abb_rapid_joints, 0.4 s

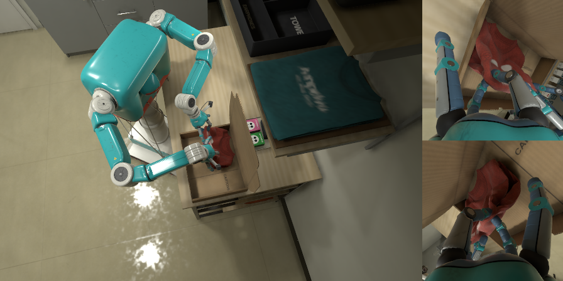R joints 69 58 -48 90 -84 79 19, 546 -217 130, 14 42 -90, -89 -35 -31, 1, tips 0 -10 122, 76 0 122, 0 5 118, -76 0 122. L joints 108 9 -81 78 -104 83 112, 476 -111 131, 45 0 -89, 84 32 43, 2, tips 0 4 122, 85 0 118, 0 -11 121, -75 0 122. Torso joints 361. Base. Camera 705 -587 1226, -16 36 -92, 92 40 0
T_ROB_R: MoveAbsJ [68.7,58.1,-47.6,90.5,-84.4,79.5,19.3], vmax, fine, tool0;
T_ROB_R: g_MoveTo 1.4;
T_ROB_R: Set_thumb [0.0,-10.3,121.9];
T_ROB_R: Set_index [75.7,0.0,121.7];
T_ROB_R: Set_middle [0.0,4.5,118.3];
T_ROB_R: Set_ring [-75.9,0.0,121.8];
T_ROB_L: MoveAbsJ [107.6,8.7,-81.1,77.6,-104.3,82.6,111.6], vmax, fine, tool0;
T_ROB_L: g_MoveTo 2.3;
T_ROB_L: Set_thumb [0.0,4.5,122.5];
T_ROB_L: Set_index [84.6,0.0,117.8];
T_ROB_L: Set_middle [0.0,-11.2,120.6];
T_ROB_L: Set_ring [-75.3,0.0,121.5];
Set_torso [360.7];
Set_base [0.0,0.0,0.0];

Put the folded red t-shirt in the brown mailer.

T_ROB_R: MoveAbsJ [67.7,59.1,-48.2,91.5,-84.1,80.4,19.5], vmax, fine, tool0;
T_ROB_R: g_MoveTo 0.0;
T_ROB_R: Set_thumb [0.0,9.8,107.8];
T_ROB_R: Set_index [75.3,0.0,121.7];
T_ROB_R: Set_middle [0.0,-17.5,100.9];
T_ROB_R: Set_ring [-75.6,0.0,121.9];
T_ROB_L: MoveAbsJ [106.7,7.3,-80.8,76.5,-103.5,82.1,111.8], vmax, fine, tool0;
T_ROB_L: g_MoveTo 0.0;
T_ROB_L: Set_thumb [0.0,-17.2,105.9];
T_ROB_L: Set_index [84.8,0.0,117.9];
T_ROB_L: Set_middle [0.0,16.1,100.5];
T_ROB_L: Set_ring [-75.0,0.0,121.7];
